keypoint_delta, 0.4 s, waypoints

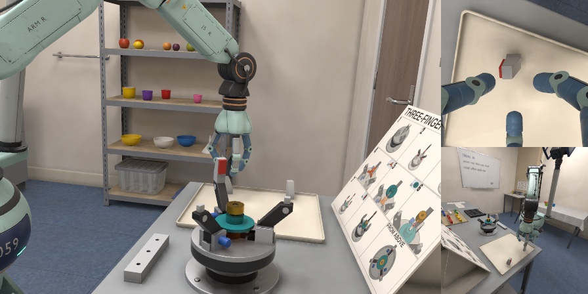R 40 291 983, 0 100 0, 93 0 -36, 43, tips 0 -30 147, 26 15 147, -26 15 147. Base. Camera 372, 1 24 97, 100 -4 0

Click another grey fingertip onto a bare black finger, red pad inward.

R497561503499500503507499500t500500499i500500500m500500499
